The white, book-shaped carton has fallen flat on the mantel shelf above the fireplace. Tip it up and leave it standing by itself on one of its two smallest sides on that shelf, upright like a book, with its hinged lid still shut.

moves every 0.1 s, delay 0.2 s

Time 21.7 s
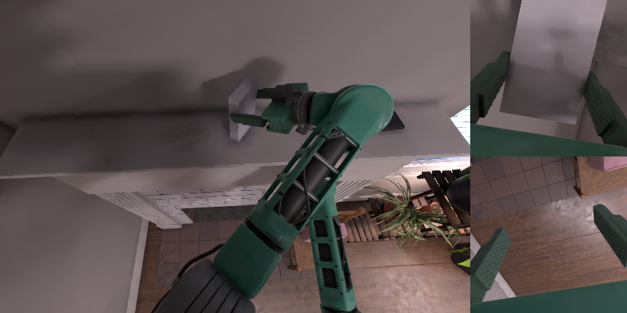C561 R556688291500600500600500505104e562633197 L506591338427547550444500417085e491577236

hold
hold
L500502500
L500505500500500501500
L500506500
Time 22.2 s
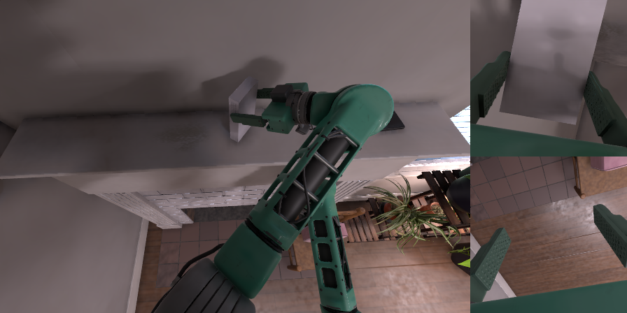C561 R556688291500600500600500505104e562633197 L506591338427547550444500417085e491577236

L500505500500500501520
L500502500
hold
hold
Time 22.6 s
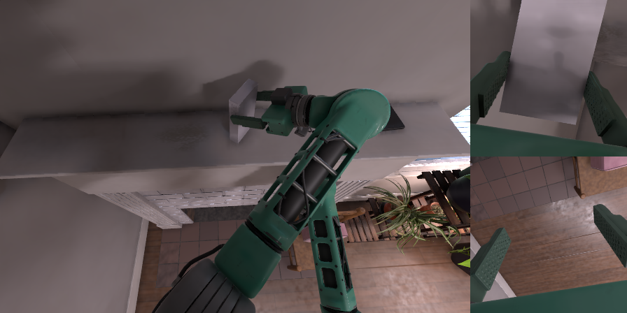C561 R556688291500600500600500505104e562633197 L506593338426546550444499417085e491578236

hold
hold
L502499499
L508495495
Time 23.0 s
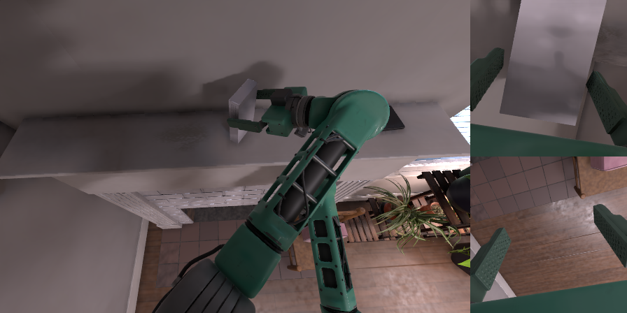C561 R556688291500600500600500505104e562633197 L506594338426546549444499417104e491578236

L517489489
L526484481
L531481474
L530481466503500500500
